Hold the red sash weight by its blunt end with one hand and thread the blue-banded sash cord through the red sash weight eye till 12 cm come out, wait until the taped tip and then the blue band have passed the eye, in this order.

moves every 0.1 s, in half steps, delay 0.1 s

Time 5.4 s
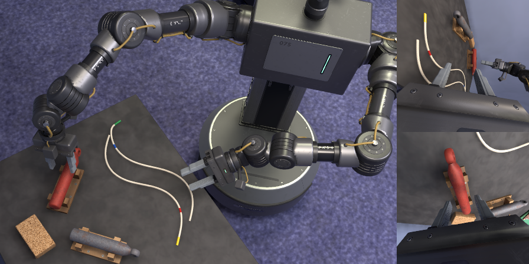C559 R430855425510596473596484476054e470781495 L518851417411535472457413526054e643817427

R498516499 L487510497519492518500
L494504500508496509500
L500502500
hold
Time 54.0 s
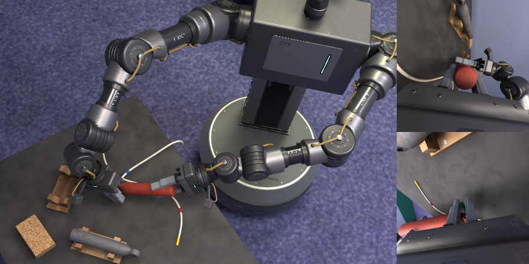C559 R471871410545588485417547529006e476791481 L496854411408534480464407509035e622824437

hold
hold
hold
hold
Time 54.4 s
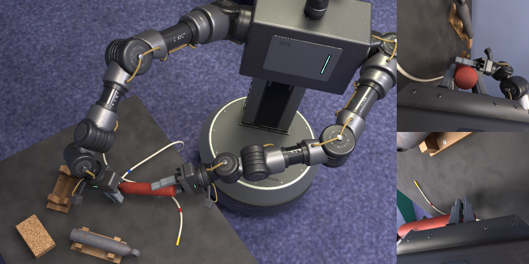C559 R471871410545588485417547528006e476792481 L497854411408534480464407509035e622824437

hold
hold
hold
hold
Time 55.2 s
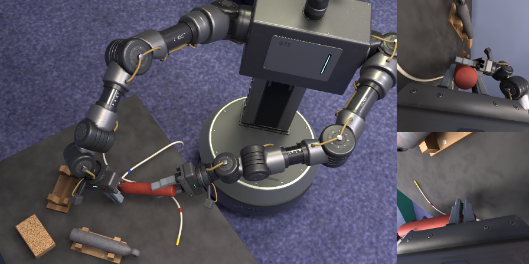C559 R471871410545588485417547529006e476792481 L496854411408534480464407509035e622824437

R486496520504514508500 L499494526502510504500
R478498529507522511500 L499496533502512504500
R470498542510534516500e478478539 L498496537502514504500
R462500552515542520500 L498496540500514506500
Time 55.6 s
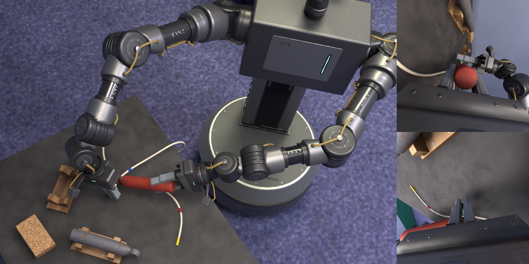C559 R467871415535592483419539544006e473788487 L496855416407534488465407512035e622825437

R460500560515548523500 L498496543500516506500
R460502569516552524500 L499498541500516506500
R465502573517552527500 L499496538500516506500
R467502577518552525500 L498496540502514504500
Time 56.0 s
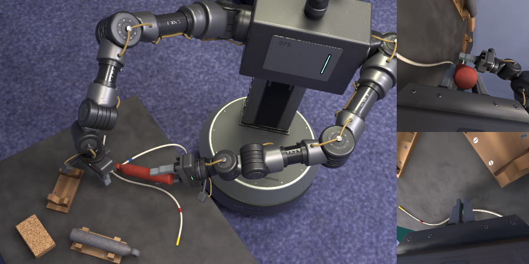C559 R459872426517597483432523570006e469784496 L495856423406533497467407515035e623826437

R468502575518552525500 L498496540502514504500
R465502575518552525500 L499496538500516506500
R459502567515542526500 L500496534500514506500
R450502560511532525500 L501496530500512506500
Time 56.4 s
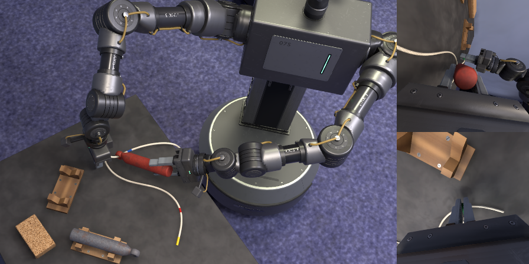C559 R452873441495600493459504591006e466780503 L494857431406533508469407518035e622826437

R439502551508522525500 L501496524502508504500
R430498540505514525500 L500494518502506504500
R423498529506510524500 L501492511
R421498520506510524500
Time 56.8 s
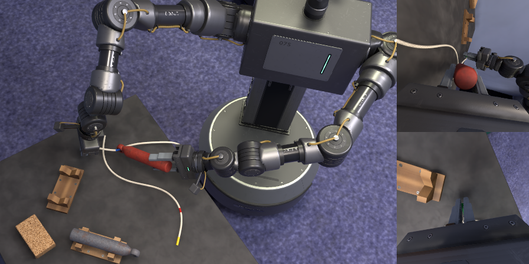C559 R439874451478597500473494596006e466779506 L493857435406533513470407520035e621827438

R421500504505510525500
R423498492504510527500
R425500484505510525500
R428500476505510525500
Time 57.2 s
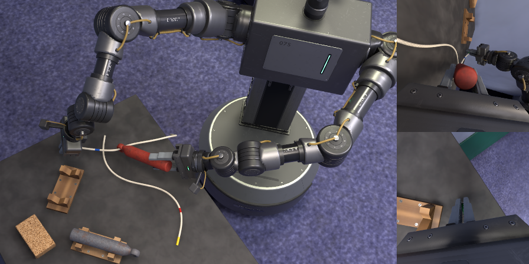C559 R420874450460591507483486598006e469782497 L494857436406533513470407520035e621827438

R437500473505510522500
R445498472503508521500
R458498478501506517500
R472498484501504511500
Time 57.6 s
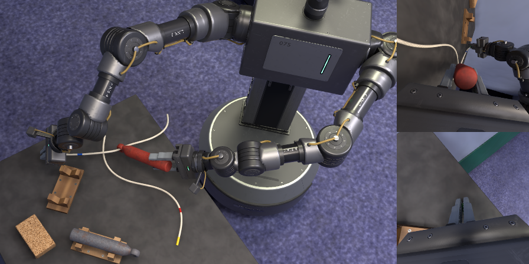C559 R408875445449585512492481598006e474790485 L494858435406533513470407520035e621827438

hold
R497496497
R502496501
hold
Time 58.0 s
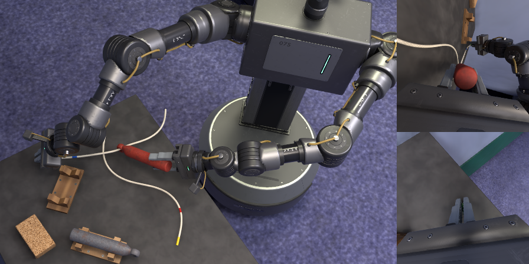C559 R406875444447584513493481598006e475792483 L494857436406533513470407520035e621827438

hold
hold
R503496503499500502518
hold
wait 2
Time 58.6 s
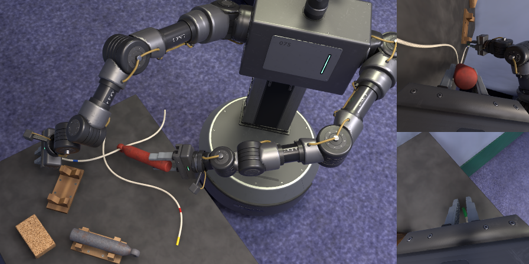C559 R406875444446584512493481598023e474791483 L494857436406533513470407520035e621827438

hold
hold
hold
hold
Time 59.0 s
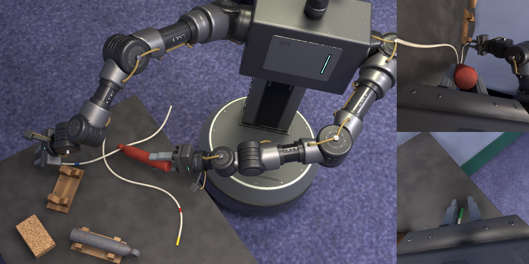C559 R406875444446584512493481598024e474791483 L494857436406533513470407520035e621827438

hold
hold
hold
hold
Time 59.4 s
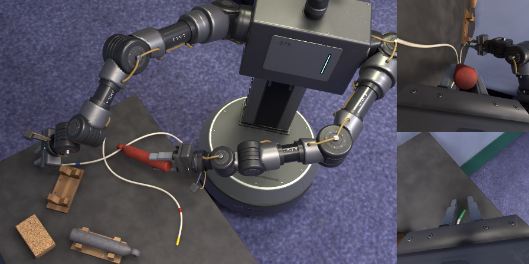C559 R406875444446584512493481598024e474791483 L494857436406533513470407520035e621827438

R507478501495502493530
R516460500488506487500
R535440498480512478500
R558434499475516471500
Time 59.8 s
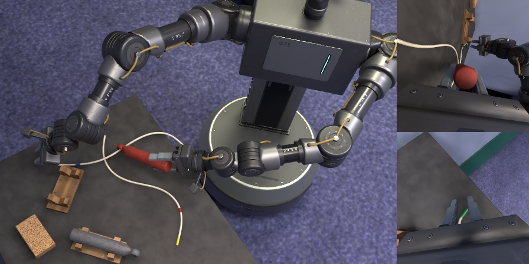C559 R407872444450586510494485599029e474788486 L493858435406533513470407520035e621827438

R581434500473520464500e478452570
R598442501471522460500
R608452502474522457500
R617458501475522455500 L502492501
